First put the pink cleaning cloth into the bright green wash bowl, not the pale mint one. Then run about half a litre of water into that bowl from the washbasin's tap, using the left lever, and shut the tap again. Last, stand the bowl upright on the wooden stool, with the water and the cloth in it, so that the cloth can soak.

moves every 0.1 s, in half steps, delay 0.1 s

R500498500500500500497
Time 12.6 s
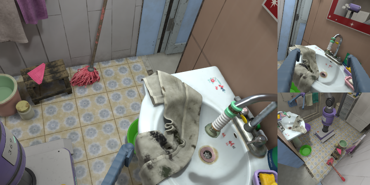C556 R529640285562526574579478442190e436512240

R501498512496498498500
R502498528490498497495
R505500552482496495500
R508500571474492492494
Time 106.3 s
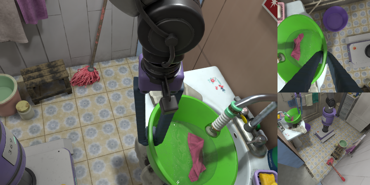C556 R520656313508600500400508500002e425486313

hold
R482484499500500496500
R464474498500500500500
R452466497500502502500
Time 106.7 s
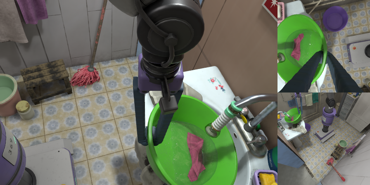C556 R519656313508600500400508500002e423485313

R450466497500502502500
R448466497500500502500
R446466497500500502500
R446470499
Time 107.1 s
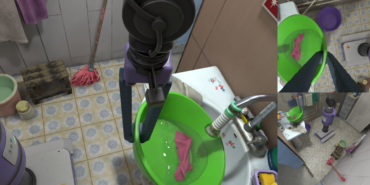C556 R509650312503600500400503501002e416483313

R446474499498500498500
R444474501
R442476503500500496500
R444476505500498494500
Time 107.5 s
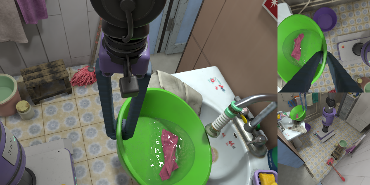C556 R497645312501600499400501501002e405480313

R441476509500496492500
R441476517501496488500
R442476525501494484500
R446474533501492482500
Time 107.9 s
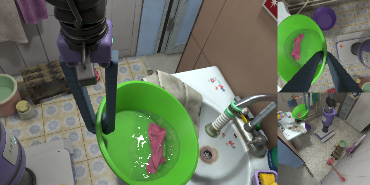C556 R485641314505600500400505499002e387478313

R456476539501488480500
R485480551503484478500
R514486565505482478500
R540492570503484482500
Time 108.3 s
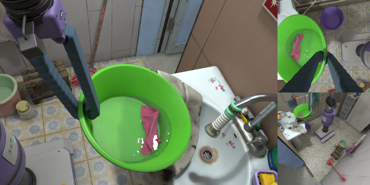C556 R476638323519598501402519489002e363478311

R554496577505482484500
R557500584507480484500
R551502583507482484500
R549504591505484484500
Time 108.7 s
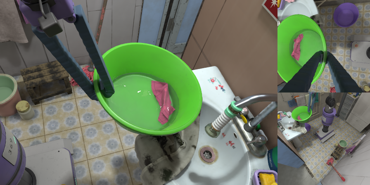C556 R486638339528596506407528476002e368478310

R540506597507482488500
R536510600509480490500
R530512602508480492500
R526514600504484492500
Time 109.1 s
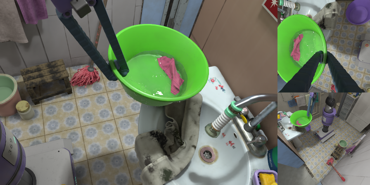C556 R495641360532594511413534464002e380478314

R520518605504482492500
R508524607506480492500
R498526604508480492500
R490530602508482492500
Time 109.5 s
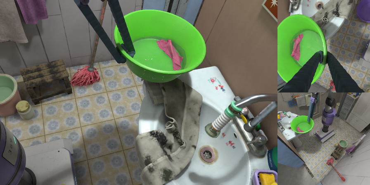C556 R499647381532594515419535453002e393479322

R482536597506484494500
R474540595506482494500
R467546590506482496500
R463550582508484496500
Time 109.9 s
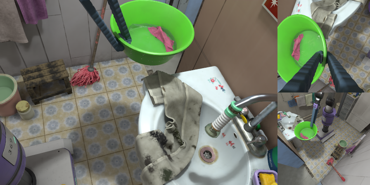C556 R494657405531593521428538441002e404482335

R457556578508484496500
R454564567506486496500
R456564564506486496500
R463550542506490496500
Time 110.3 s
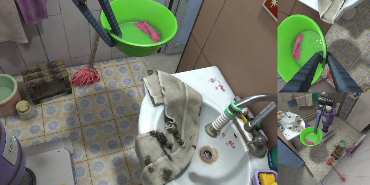C556 R486669419529592526435539435002e410485345

R475534523504494498500
R481524517504496496500
R485522513504496496500
R489518511504498494500
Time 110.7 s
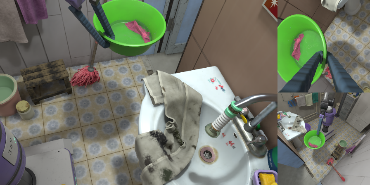C556 R479679426527592528439539431002e415489354

R483530513502498494500
R473554520502494492500
R458580530502492492500
R450598533504490492500
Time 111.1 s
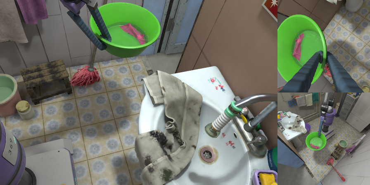C556 R475687430525592530441538429003e418492362

R442590529504488496500
R444580531506486498500
R448582529508488496500
R445586523504490498500
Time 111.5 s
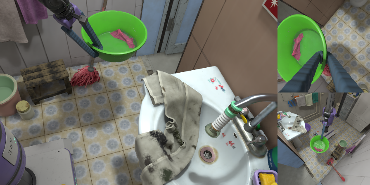C556 R465708437525591532449541425002e426506384

R444584527504490500500
R445586521504488500500
R447584523506488498500
R447584521506490498500
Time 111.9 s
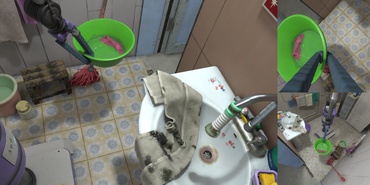C556 R454729442522591534455540420002e429523404

R443586517504490500500
R443586517502490500500
R447582521508488498500
R447584519510488497500
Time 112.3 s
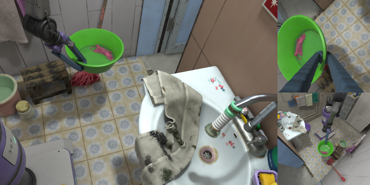C556 R442749446519592535461540417004e428544423

R445584509506490498500
R449576509502490498500
R457560511504492498500
R469540508508494498500
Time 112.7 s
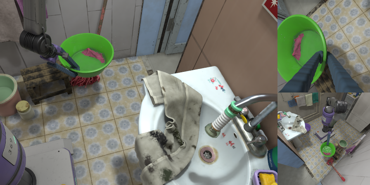C556 R431768450517591537468541415002e423567437

R480526501506496500500
R490506499
R498496500
hold
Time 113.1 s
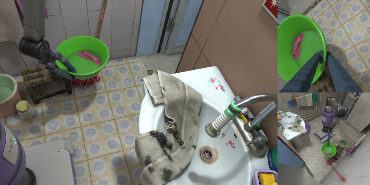C556 R427775451515591539470541414002e422576441

hold
R500494500508500498500
hold
hold
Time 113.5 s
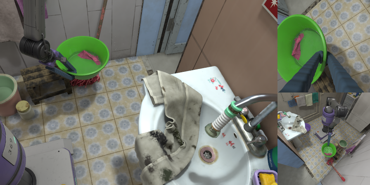C556 R427775451515591539470542414002e422576441

hold
hold
hold
R498496498
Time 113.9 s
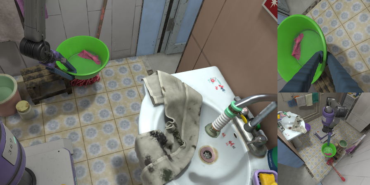C556 R427775451515590540470543415002e423576441

R498494498506500498500
hold
hold
hold
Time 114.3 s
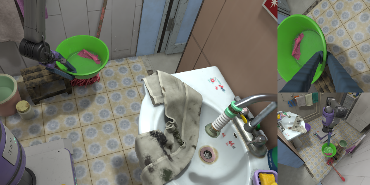C556 R427775451515590541470543415002e423577442

R502494500
hold
hold
hold
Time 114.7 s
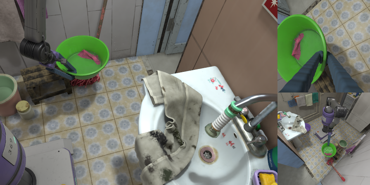C556 R427775451515590541470543415002e423577441

hold
hold
hold
hold
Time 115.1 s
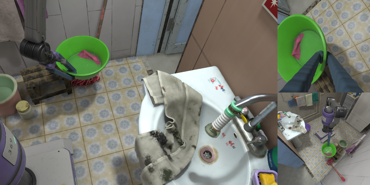C556 R427775451515590541470543415002e423577441

hold
hold
hold
hold
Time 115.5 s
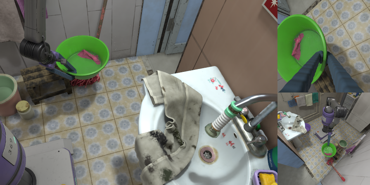C556 R427775451515590541470543415002e423577441

hold
hold
hold
hold
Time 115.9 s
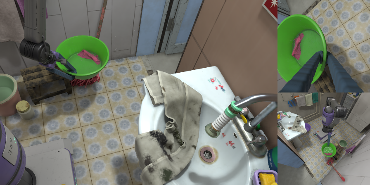C556 R427775451515590541470543415002e423577441

hold
hold
hold
hold
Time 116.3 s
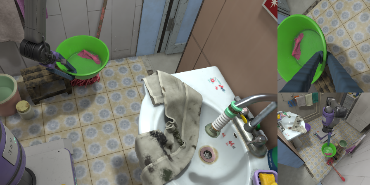C556 R427775451515590541470543415002e424577441

hold
hold
hold
hold
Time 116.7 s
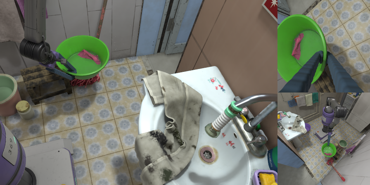C556 R427775451515590541470543415002e423577441

hold
hold
hold
hold
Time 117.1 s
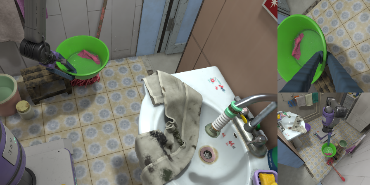C556 R427775451515590541470543415002e423577441

hold
hold
hold
hold
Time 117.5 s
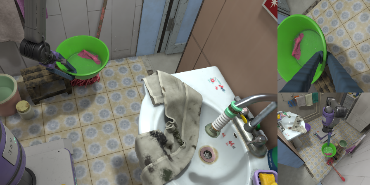C556 R427775451515590541470543415002e423577441

hold
hold
R488508501506498498500
R474524502506496498500
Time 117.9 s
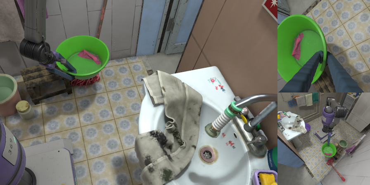C556 R427775451515590541470543415002e423577441

R460542504506494496500
R449552507508490496500
R444560507508488496500
R440564502508488498500
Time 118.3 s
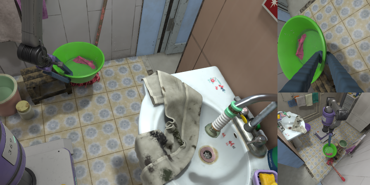C556 R419785452513591540474542413005e417588447

R436570496504488498500
R438564502504486498500
R435552512506486500500
R431546514506486500500
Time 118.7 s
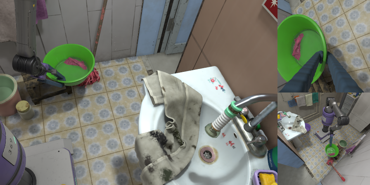C556 R406800453510590542483544412002e404607453

R429536518504486500500
R428526524506486498500
R430516530508486500500
R430514526508484500500
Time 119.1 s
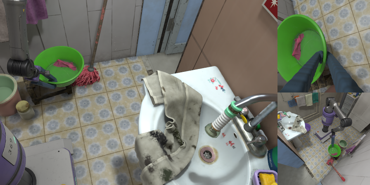C556 R391810457506590543492543410002e389615455

R430512524506486500500
R430510524506486500500
R437514520506488500500
R449520515506490500500
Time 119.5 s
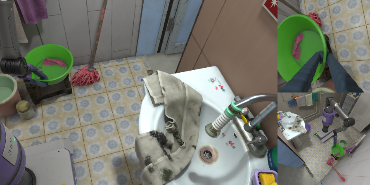C556 R374814463500590543503543410002e371618456

R461522514508492500500
R473522508508494500500
R484520503
R490518501
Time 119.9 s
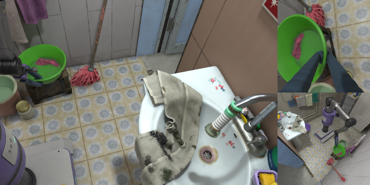C556 R367820465499590544507544410002e366623455

R496514504
R500512500
hold
R500498500
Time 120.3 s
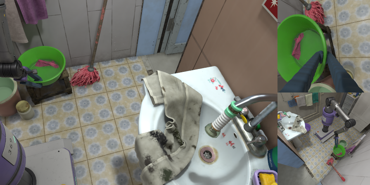C556 R365824465498590544507544410002e365627455

hold
hold
R500498500504498500500
R500498500504498500500
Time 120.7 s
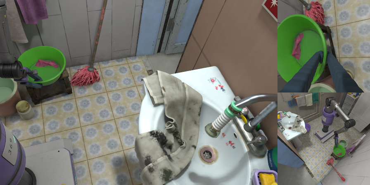C556 R366825465498590544507544411002e365627455

hold
hold
hold
hold
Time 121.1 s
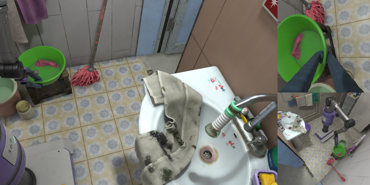C556 R366825465497590544508544411002e366628455

hold
hold
hold
hold
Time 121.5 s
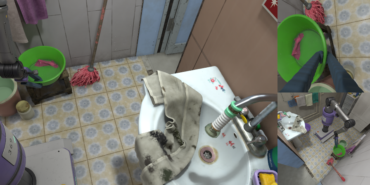C556 R366825465497590544507544411002e366628455

hold
hold
hold
hold
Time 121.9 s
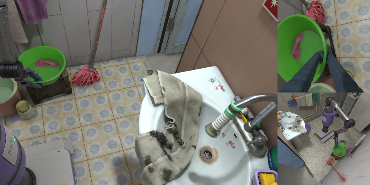C556 R366825465497590544507544411002e366628455

hold
hold
hold
hold
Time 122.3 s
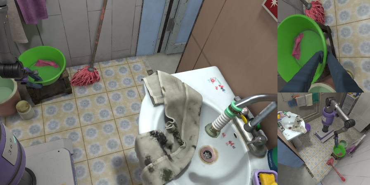C556 R366825465497590544507544411002e366628455

hold
hold
hold
hold
